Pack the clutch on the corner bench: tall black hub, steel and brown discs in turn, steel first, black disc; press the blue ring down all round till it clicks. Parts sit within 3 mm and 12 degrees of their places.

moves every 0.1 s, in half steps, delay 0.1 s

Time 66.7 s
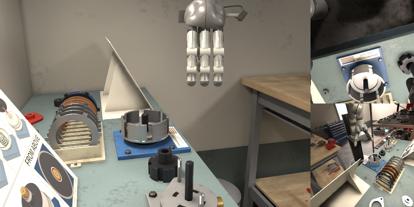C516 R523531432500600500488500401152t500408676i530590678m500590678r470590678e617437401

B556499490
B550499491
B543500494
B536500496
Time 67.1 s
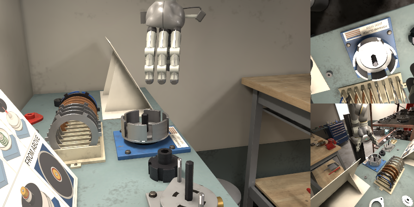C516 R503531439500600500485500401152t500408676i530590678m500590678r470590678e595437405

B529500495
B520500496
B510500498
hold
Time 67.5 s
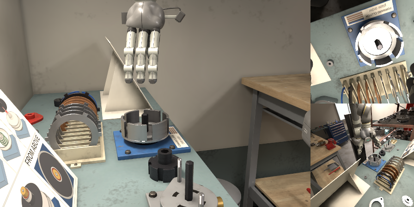C516 R496531441500600500484500401152t500408676i530590678m500590678r470590678e585437407

hold
hold
hold
hold
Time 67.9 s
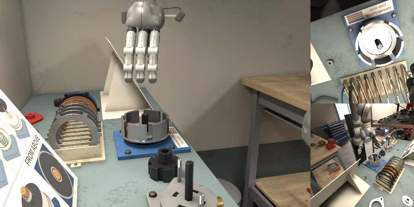C516 R496531441500600500484500401152t500408676i530590678m500590678r470590678e586437407

hold
Ri500502499r500502499
Ri500510495r500510495
Ri500520490r500520490
Ri500523487r500523487
Ri500524484r500524484
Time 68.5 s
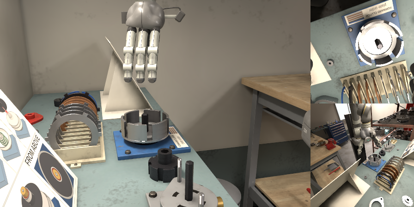C516 R496531441500600500484500401152t500408676i530604672m500590678r470604672e586437407

hold
Ri500511491r500511491
Ri500505496r500505496
hold
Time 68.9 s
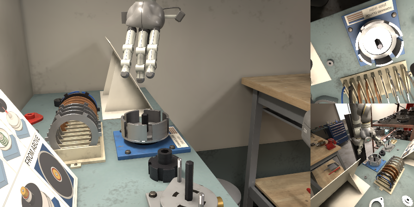C516 R496531441500600500484500401152t500407676i530623658m500590678r470623658e586437407

R501500496500502500500t500508500m500493500
R503504488502506501500t500512500m500488500
R506508469503514503500t500511500m500489500
R512516441505524505500t500509499m500490499
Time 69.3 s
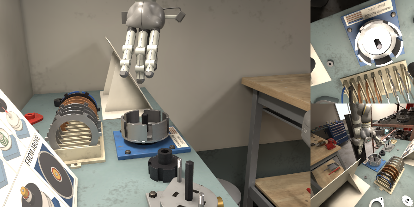C516 R497531439500600501480501402141t500416677i530625657m500581679r470625657e587436406

R517520422504530507500t500508499m500490499
R520524412504534507500t500507500m500489500
R521524408506534508500t500507500m500488500
R519526408506534508500t500507500m500488500
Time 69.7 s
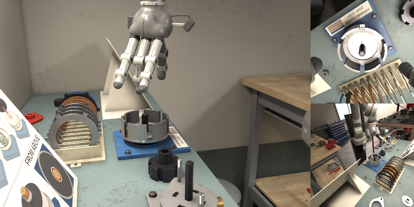C516 R500536422495600505457503410120t500425676i530625657m500568678r470625657e596433399

R519526408504536507500t500507500m500488500
R519526408504536507500t500508500m500488500
R518530410506534508500t500508499m500488500
R518538412507534506500t500509500m500488500
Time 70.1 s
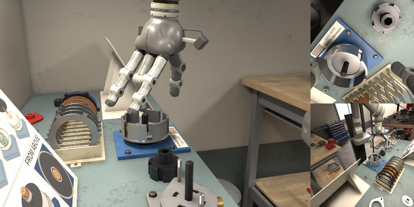C516 R505543399491599513432504427095t500434676i530625657m500552678r470625657e600432394

R515544423504536507500t500509500m500488500
R512544441504536507500t500510500m500488500
R509536461504534507500t500510500m500495500
R501526480504534507500t500510500m500495500
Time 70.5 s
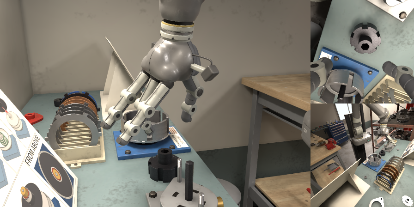C516 R508551386490598519416503445074t500443676i530625657m500540678r470625657e597433391

R500516494503528505500t500511500m500496500
R500506500503518505500t500511500
R502500501501510502500t500512500
Rt500503499m500493499
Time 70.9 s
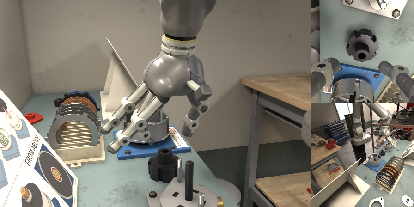C516 R508554385490597524407500462057t500456676i530625657m500536678r470625657e594433390

Rt500513497i500497503m500478494r500497503
Rt500502500i500499500m500499500r500499500
Rt500503500i500500499m500507501r500500499
R499502502t500498501i500502498m500510503r500502498
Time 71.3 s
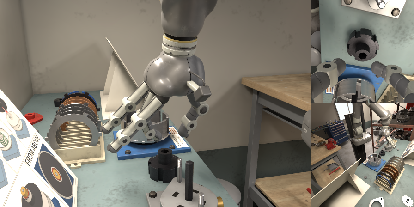C516 R508554385491597524407500462040t500463675i530623659m500526676r470623659e594433391

R496506505t500503501
R495516511
R492530514t500503500
R494538513
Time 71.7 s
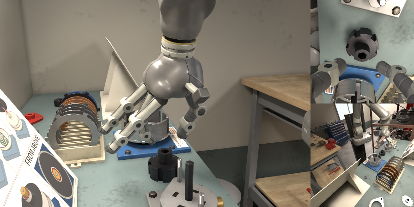C516 R507558387491597524407500462046t500464676i530625656m500533678r470625656e591434391

R496542507
R497538503
R499530502
R502520501
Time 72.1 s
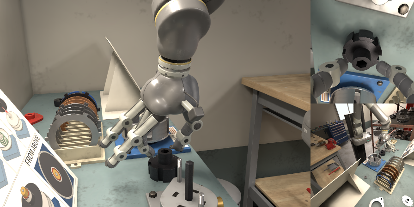C516 R506566388491597524407500462045t500465676i530625657m500533678r470625657e586436391

R502510501
hold
hold
Rt500503500m500497500
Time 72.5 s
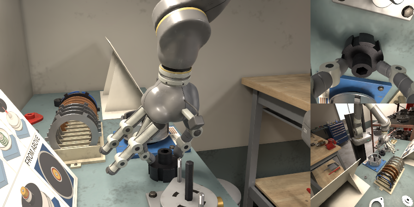C516 R506568388491597524407500462044t500465676i530625657m500532678r470625657e585436391

Rt500511500m500488500
R498500499t500512500m500488500
Rt500512500m500488500
Rt500502500m500499500
Rt500508497i500497503m500487495r500497503
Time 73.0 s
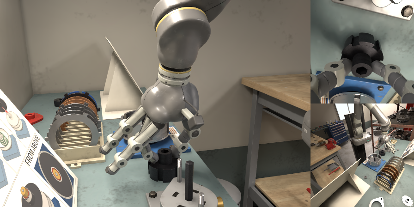C516 R506568388491597524407500462028t500473677i530625657m500524679r470625657e585436391

Rt500516493i500493506m500474488r500493506
Rt500523490i500493506m500464482r500493506
Ri500492506r500492506
Rt500523491i500492506m500464483r500492506
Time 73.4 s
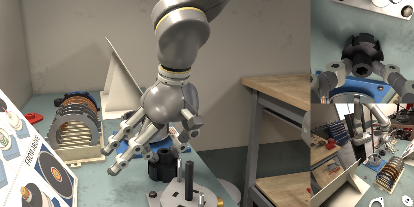C516 R506568388491597524407500462025t500474675i530619662m500523678r470619662e585436391

Ri500492506r500492506
Ri500492505r500492505
Ri500492505r500492505
Ri500492505r500492505
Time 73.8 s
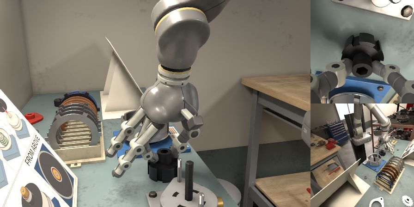C516 R506568388491597524407500462025t500474675i530609669m500523678r470609669e585436391

Ri500492505r500492505
Ri500492504r500492504
hold
R500498500
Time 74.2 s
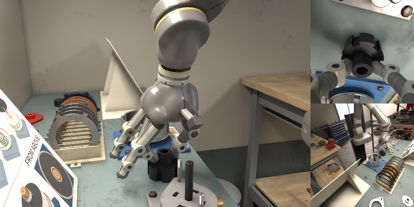C516 R506568388491597524407500462025t500474675i530599675m500523678r470599675e585436391

R500488500i500496502r500496502
R500474500
R500440500499498502500
R501408504500494500500
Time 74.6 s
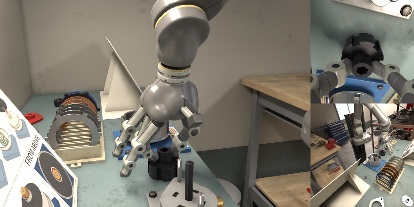C516 R506562388490597524408500462025t500474675i530595676m500523678r470595676e589435391

R497390520500488500500
R490396539500482500500
R482422566500478500500
R477450585500476500500
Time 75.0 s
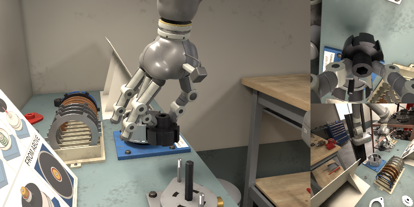C516 R504542396487597522414500450025t500474675i530595676m500523678r470595676e601432393

R474474595502476501500
R474488595502476501500
R475498591500476500500
R478502587500474500500
